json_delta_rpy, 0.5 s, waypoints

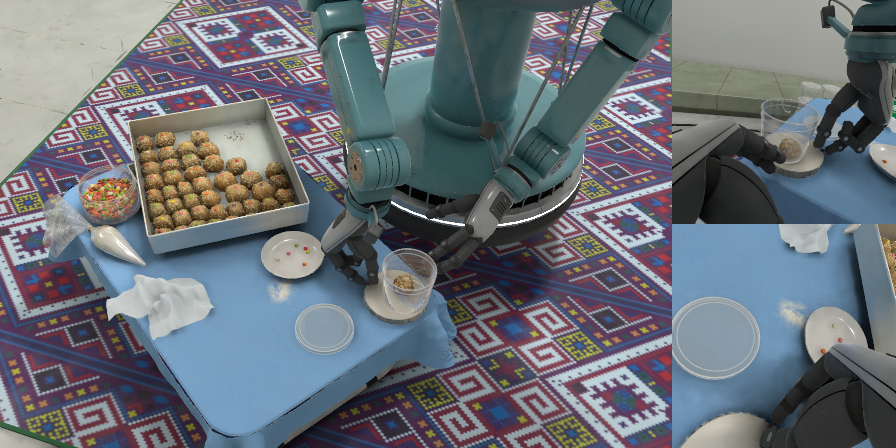R 429 -95 27, 5 46 -89, -8 -88 -46, 1, tips 15 35 125, 16 58 125, 6 44 75. L 325 -9 38, 12 -76 -64, -99 -16 0, 95, tips 15 8 124, 21 -102 125, 4 -102 126. Camera 1102 39 851, -67 -18 -72, -28 96 2

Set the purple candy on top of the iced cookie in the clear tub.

{"right": {"position": {"x": -0.5, "y": 1.1, "z": -4.5}, "thumb": {"thumb_x": -0.1, "thumb_y": 0.1, "thumb_z": 0.0}, "index": {"index_x": -0.3, "index_y": 0.5, "index_z": 0.1}, "middle": {"middle_x": 0.0, "middle_y": -0.1, "middle_z": 0.2}}, "left": {"position": {"x": 0.1, "y": -0.2, "z": 0.0}, "thumb": {"thumb_x": 0.0, "thumb_y": 0.1, "thumb_z": 0.5}, "index": {"index_x": 0.1, "index_y": -0.1, "index_z": 0.3}, "middle": {"middle_x": 0.1, "middle_y": 0.6, "middle_z": -0.1}}}
